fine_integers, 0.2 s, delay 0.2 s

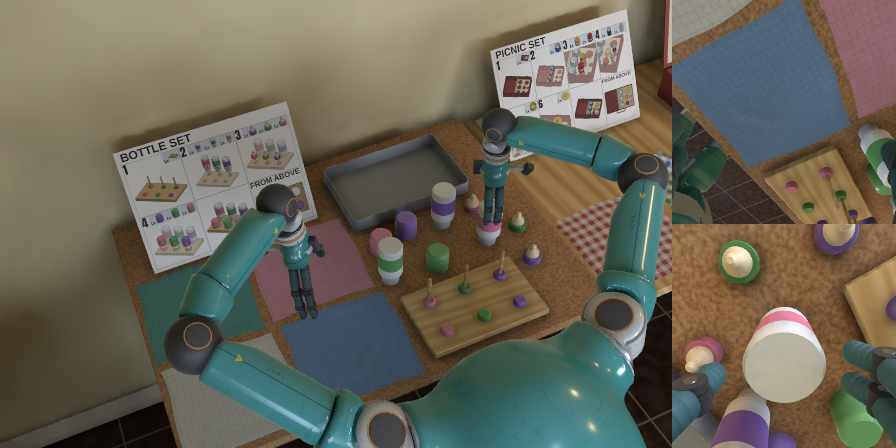R 559 -305 120, -1 -1 -100, -87 49 0, 77, tips 0 -48 145, 12 47 147, -12 47 147. L 479 169 207, -6 -20 -98, 83 -56 6, 126, tips 0 75 145, 12 -74 147, -12 -74 147. Base. Camera -443 486 1405, 63 -26 -73, -43 -90 -6
55932,-30543,11987,15740,-27082,71,7730,0,-4777,14512,1151,4663,14657,-1151,4663,14657,47873,16908,20731,26409,13901,-2238,12610,0,7514,14544,1151,-7404,14655,-1151,-7404,14655,0,0,0

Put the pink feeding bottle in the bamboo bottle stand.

55939,-30550,10384,15741,-27088,78,7782,0,-4790,14505,1152,4712,14656,-1151,4711,14656,45892,19110,20081,24039,17123,-2766,12610,0,7514,14545,1151,-7404,14656,-1152,-7404,14655,-10,-1,0
